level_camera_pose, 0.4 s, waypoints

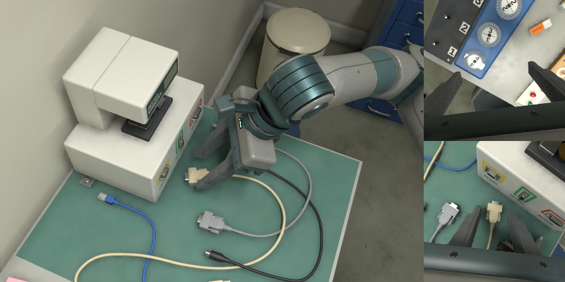R 17 665 372, -47 88 1, -9 -6 99, 50. L -95 544 -264, 0 100 0, -32 0 95, 128. Camera 707, 4 84 54, 100 -5 0
R504666343453588501491494599050 L476636184500600500468500595128

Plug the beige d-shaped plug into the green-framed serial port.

R501673343453588501491494599050
